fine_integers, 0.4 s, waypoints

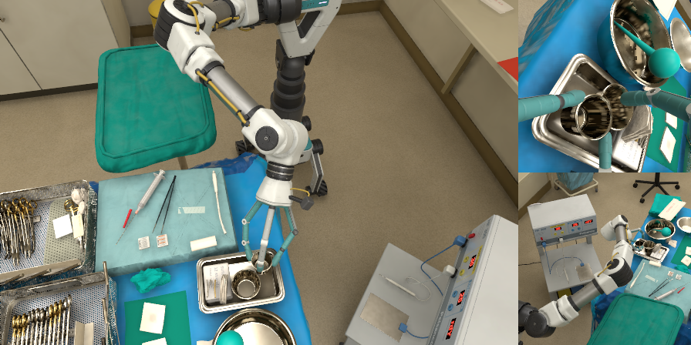R 813 -396 91, 62 -37 -69, -14 -92 36, 46, tips 0 -30 199, 23 13 198, -27 16 199. Camera 1046 -493 859, -51 18 -84, 30 95 2
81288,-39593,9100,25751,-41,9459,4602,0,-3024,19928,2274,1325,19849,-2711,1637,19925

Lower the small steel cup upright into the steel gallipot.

83314,-42591,13768,25432,-1708,8974,3111,0,-2699,19878,2341,1350,19822,-2424,1352,19847
